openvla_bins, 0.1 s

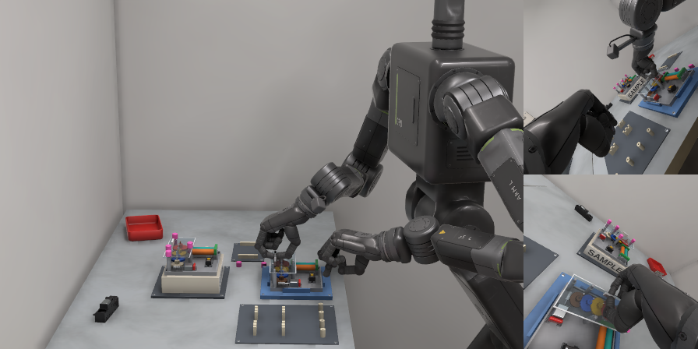R 27 195 1963, -11 96 26, -99 -14 10, 0, tips 18 37 105, 20 52 107, 6 43 72, -10 40 64, -21 39 57. L 133 196 1741, -55 74 38, 70 66 -27, 0, tips 21 -44 80, 17 -48 125, 6 -44 74, -10 -40 66, -22 -39 59. Base. Camera 762, 0 -96 -27

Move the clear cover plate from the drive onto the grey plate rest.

128 126 127 128 128 128 0 129 129 127 129 127 127 128 128 127 128 128 127 128 129 127 128 128 128 128 128 128 0 128 128 128 128 128 128 128 128 128 128 128 128 128 128 128 128 128 128
